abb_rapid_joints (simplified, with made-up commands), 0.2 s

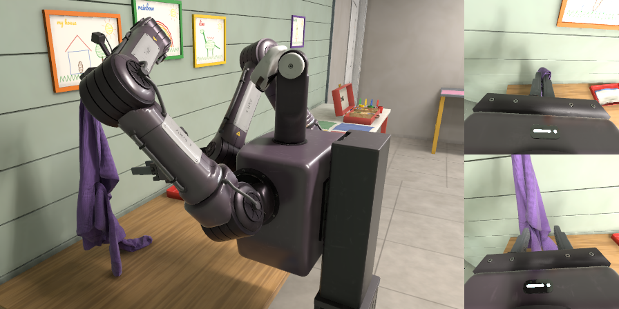R joints 156 -14 -111 125 -78 -24 46, 466 57 1127, 97 9 -21, 10 -100 0, 50. L joints 153 30 -109 95 -70 4 -27, 588 114 1326, 84 -5 -53, -5 -100 1, 3. Torso joints 663. Base. Camera -260 780 1486, 49 -82 -31, -86 -52 0
T_ROB_R: MoveAbsJ [155.6,-13.7,-111.1,124.7,-78.1,-24.2,46.4], v10, fine, tool0;
T_ROB_R: g_MoveTo 50.2;
T_ROB_L: MoveAbsJ [153.2,30.1,-109.5,94.9,-70.3,4.4,-26.8], v10, fine, tool0;
T_ROB_L: g_MoveTo 2.6;
Set_torso [663.1];
Set_base [0.0,0.0,0.0];

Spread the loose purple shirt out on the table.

T_ROB_R: MoveAbsJ [155.6,-13.6,-111.1,124.7,-78.1,-24.1,46.3], v10, fine, tool0;
T_ROB_L: MoveAbsJ [153.2,29.9,-109.4,94.7,-70.6,4.4,-26.1], v10, fine, tool0;
T_ROB_L: g_MoveTo 0.1;
Set_base [0.0,-0.1,0.0];
